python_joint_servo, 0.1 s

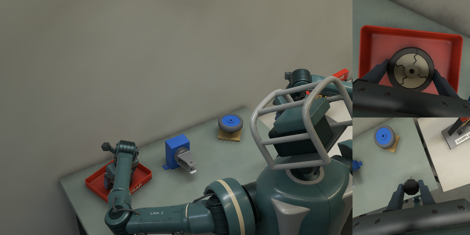R joints 94 53 -74 119 -93 98 -113, 433 -202 229, 28 2 -96, -2 -100 -3, 34. L joints 54 54 -56 83 -123 77 42, 564 389 21, 31 10 -95, 30 -95 -1, 99. Torso joints 398. Base. Camera -751 670 1428, 71 -28 -64, -37 -93 -1
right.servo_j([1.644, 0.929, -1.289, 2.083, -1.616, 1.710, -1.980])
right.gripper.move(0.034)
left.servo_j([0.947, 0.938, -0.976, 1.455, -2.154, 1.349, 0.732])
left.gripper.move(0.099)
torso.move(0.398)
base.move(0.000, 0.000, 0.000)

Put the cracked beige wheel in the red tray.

right.gripper.move(0.023)
left.servo_j([0.945, 0.938, -0.976, 1.456, -2.154, 1.347, 0.733])
left.gripper.move(0.110)
